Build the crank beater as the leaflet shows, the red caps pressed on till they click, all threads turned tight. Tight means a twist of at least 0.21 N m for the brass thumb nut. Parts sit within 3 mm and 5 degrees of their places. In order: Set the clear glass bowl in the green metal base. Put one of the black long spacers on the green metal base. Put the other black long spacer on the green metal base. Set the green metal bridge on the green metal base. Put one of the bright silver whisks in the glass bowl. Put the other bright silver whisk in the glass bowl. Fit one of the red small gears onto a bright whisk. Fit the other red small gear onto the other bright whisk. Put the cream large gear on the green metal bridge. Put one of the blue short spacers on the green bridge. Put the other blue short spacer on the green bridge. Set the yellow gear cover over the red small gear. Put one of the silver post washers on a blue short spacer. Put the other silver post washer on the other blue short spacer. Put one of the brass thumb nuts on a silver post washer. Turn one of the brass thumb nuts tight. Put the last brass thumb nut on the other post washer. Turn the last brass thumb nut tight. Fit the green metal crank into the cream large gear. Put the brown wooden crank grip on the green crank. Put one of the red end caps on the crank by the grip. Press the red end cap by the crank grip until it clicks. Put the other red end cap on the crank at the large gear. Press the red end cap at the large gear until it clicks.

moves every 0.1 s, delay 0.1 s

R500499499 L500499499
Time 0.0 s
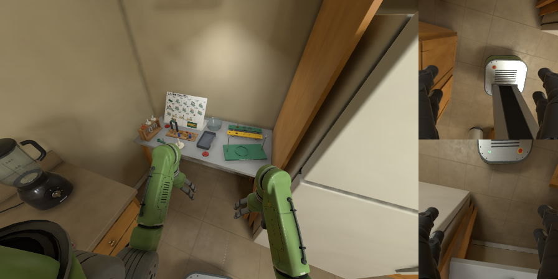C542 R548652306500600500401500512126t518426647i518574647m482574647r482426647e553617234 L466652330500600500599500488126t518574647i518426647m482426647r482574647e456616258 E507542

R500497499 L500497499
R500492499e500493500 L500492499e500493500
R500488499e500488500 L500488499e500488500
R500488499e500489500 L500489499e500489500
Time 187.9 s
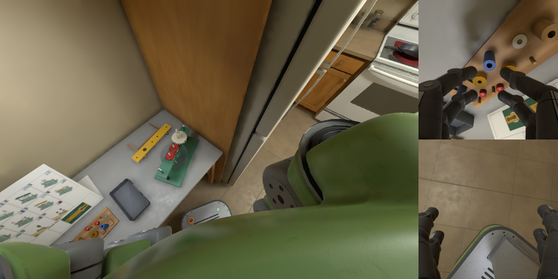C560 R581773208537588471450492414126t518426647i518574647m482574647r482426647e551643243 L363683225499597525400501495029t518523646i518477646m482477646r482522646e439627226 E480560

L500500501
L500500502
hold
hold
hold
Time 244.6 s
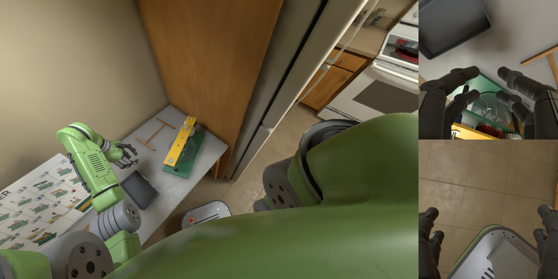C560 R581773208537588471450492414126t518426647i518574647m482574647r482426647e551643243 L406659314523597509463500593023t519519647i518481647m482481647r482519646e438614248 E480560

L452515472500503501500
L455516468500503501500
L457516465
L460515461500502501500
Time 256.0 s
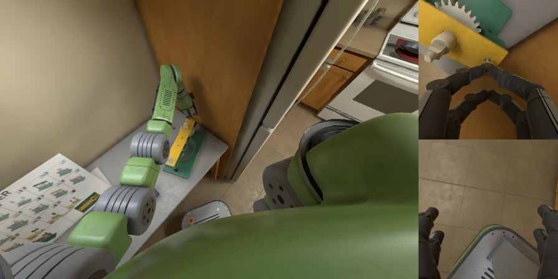C560 R581773208537588471450492414126t518426647i518574647m482574647r482426647e551643243 L479649377524597505480500598006t518508647i518486647m482494646r482506646e458597298 E480560

hold
hold
hold
L500504498
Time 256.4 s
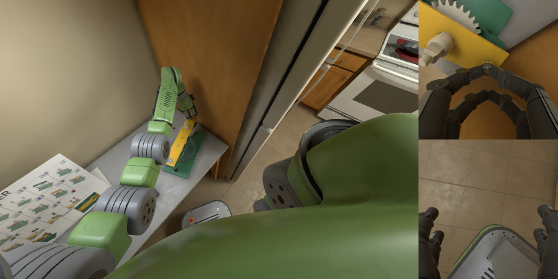C560 R580773208537588471450492414126t518426647i518574647m482574647r482426647e551643243 L480651377524597505480500598006t518508647i518486647m482494646r482506646e458598298 E480560

L500509499
L500510499
L500507498t500493497i500510496r500492497
L500504498t500498498i500506497m500502498r500498498
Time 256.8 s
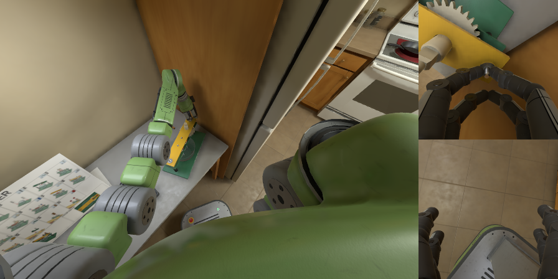C560 R580773208537588471450492414126t518426647i518574647m482574647r482426647e551643243 L479654378524597505480500598006t518508647i518486647m482494646r482506646e458599298 E480560

Lt500507499i500498499m500492500r500508500
Lt500512499i500492499m500485500r500514500
Lt500513500i500491500m500486501r500514501
Lt500507501
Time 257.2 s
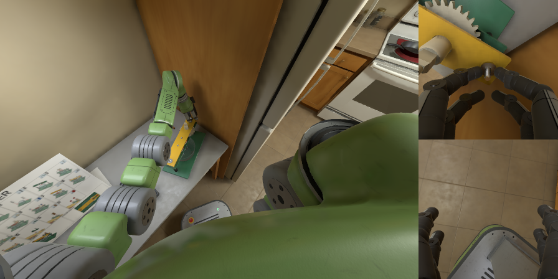C560 R580773208537588471450492414126t518426647i518574647m482574647r482426647e551643243 L480655377524597505480500598018t518517646i518483646m482485646r482515646e457599298 E480560

Lt500502500
L499499499i500499500r500501500
hold
hold
L497484497
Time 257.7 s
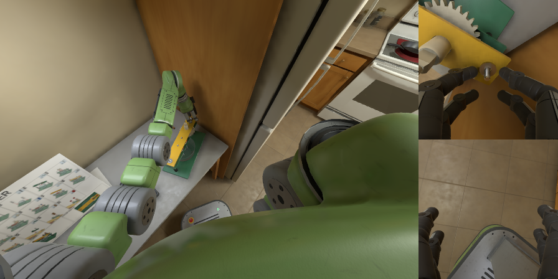C560 R580773208537588471450492414126t518426647i518574647m482574647r482426647e551643243 L479655377524597505480500598027t518521646i518478646m482479647r482521647e457599298 E480560

L493470496500501500500
L483464492500502500500
L473469486500504500500
L461480479500505499500
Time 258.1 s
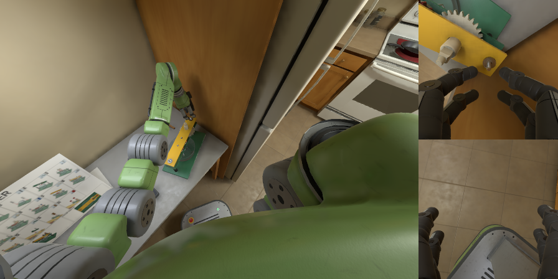C560 R580773208537588471450492414126t518426647i518574647m482574647r482426647e551643242 L475644375524597505482500598027t518521646i518478646m482479647r482521647e456597297 E480560

L453492475500506500500t500503500i500497500m500496500r500503500
L449504471499506500500t500505500i500495500m500495500r500505500
L451510470499507500500
L452515468499507500500
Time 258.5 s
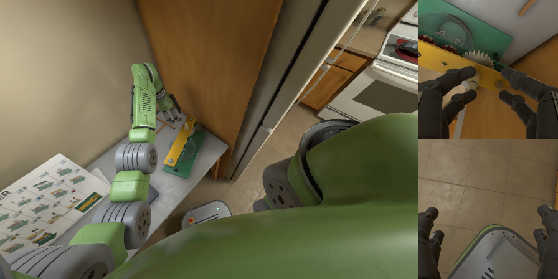C560 R581773208537588471450492414126t518426647i518574647m482574647r482426647e551643243 L457642366525597503490500599034t518525646i518475646m482475647r482525647e448599290 E480560

L453516467499507501500
L455516466499507501500m500499500
L457515465500507500500
L457515463500507500500e486503474
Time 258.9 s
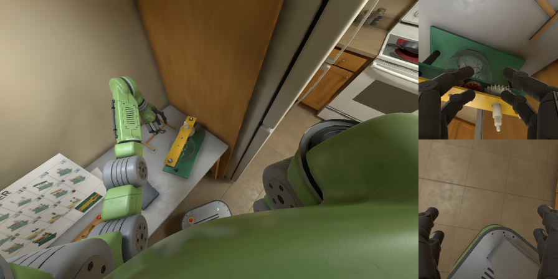C560 R581773208537588471450492414126t518426647i518574647m482574647r482426647e551643243 L438648353525597500499500600037t518526646i518473646m482474647r482526647e440603280 E480560

L458515462499506500500
L460515461499506501500
L461516461500507501500
L462516460500507501500
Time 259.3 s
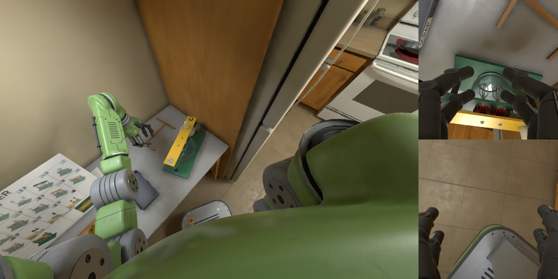C560 R581773208537588471450492414126t518426647i518574647m482574647r482426647e551643243 L421655338525597498508499600037t518526646i518473646m482473647r482526647e435605270 E480560

L463515458499507500500
L464515457499506500500
L465515457499506500500
L467515456500507501500
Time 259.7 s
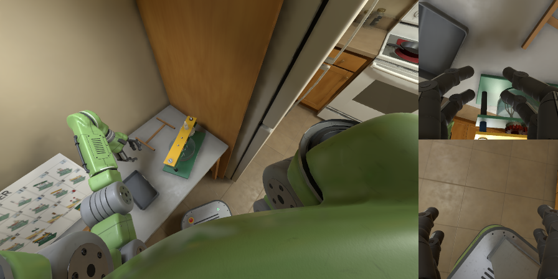C560 R581773208537588471450492414126t518426647i518574647m482574647r482426647e551643243 L406661321525597496517499598037t518526646i518473646m482473647r482526647e432607260 E480560

L469515455500507501500
L470516454499507501500
L471515453499506501500
L473515452499506500500
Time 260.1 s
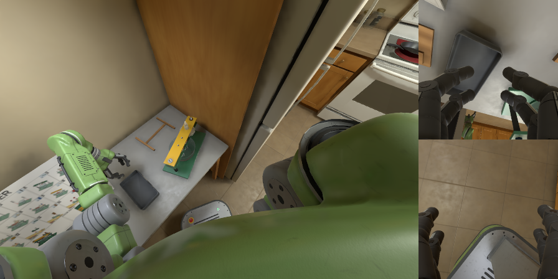C560 R581773208537588471450492414126t518426647i518574647m482574647r482426647e551643243 L393667302524597494527499596037t518526646i518473646m482473647r482526647e431608251 E480560

L474515451500507500500
L475515451500507501500e499506484
L476515451499506501500e499508485
L478516450499506501500
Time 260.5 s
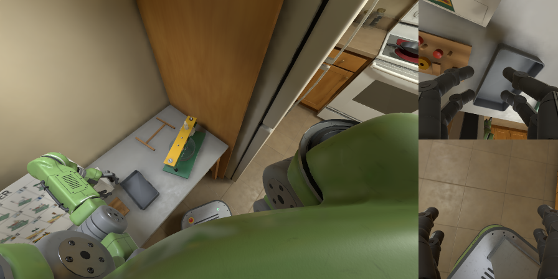C560 R581773208537588471450492414126t518426647i518574647m482574647r482426647e551643243 L382674282523597492535499593037t518526646i518473646m482473647r482526647e431609244 E480560

L479515450499507501500
L481515449499507500500
L482515448499507500500
L483515448500506501500
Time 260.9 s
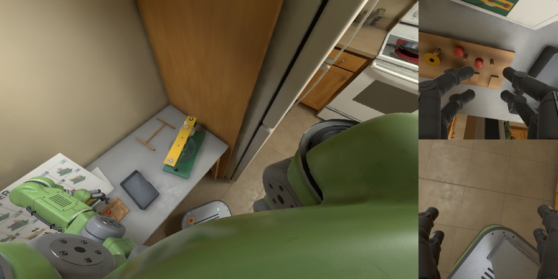C560 R581773208537588471450492414126t518426647i518574647m482574647r482426647e551643243 L373680261523597490544499590037t518526646i518473646m482473647r482526647e430611238 E480560

L485515449500506501500
L488513454499506501500
L491510463499505501500e496499492
L495506478e498497496
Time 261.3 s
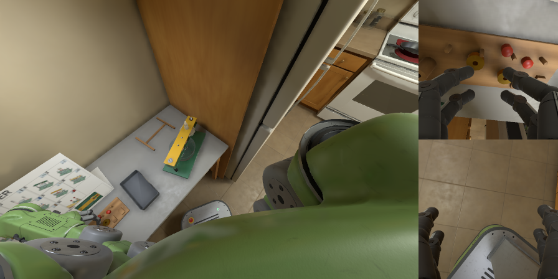C560 R581773208537588471450492414126t518426647i518574647m482574647r482426647e552643243 L368686241521597488551499586037t518526646i518473646m482473647r482526647e429613234 E480560

hold
hold
hold
hold
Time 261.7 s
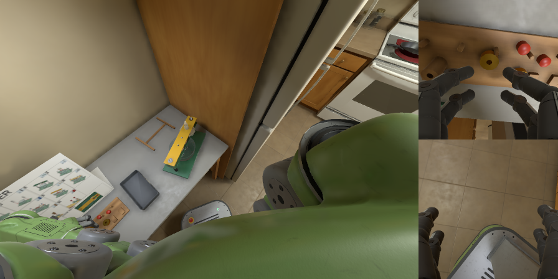C560 R581773208537588471450492414126t518426647i518574647m482574647r482426647e552643243 L367687238521597488552500585037t518526646i518473646m482473647r482526647e428612233 E480560

hold
L502500501
hold
hold
L500499501
